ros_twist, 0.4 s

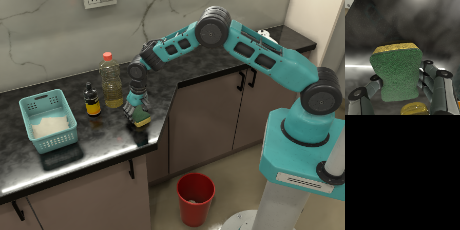R 641 48 839, 11 3 -99, 58 81 9, 47, tips 0 -35 122, 19 27 124, 0 26 123, -19 26 124. Camera 208 899 1652, 24 -72 -65, -95 -32 1

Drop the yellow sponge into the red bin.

twist: {linear: {x: 0.070, y: 0.053, z: 0.005}, angular: {x: 0.00, y: 0.00, z: 0.00}}
gripper: {position: 0.032}
thumb: {thumb_x: 0.000, thumb_y: -0.004, thumb_z: 0.000}
index: {index_x: 0.000, index_y: 0.000, index_z: 0.000}
middle: {middle_x: 0.000, middle_y: 0.000, middle_z: 0.000}
ring: {ring_x: 0.000, ring_y: 0.000, ring_z: 0.000}
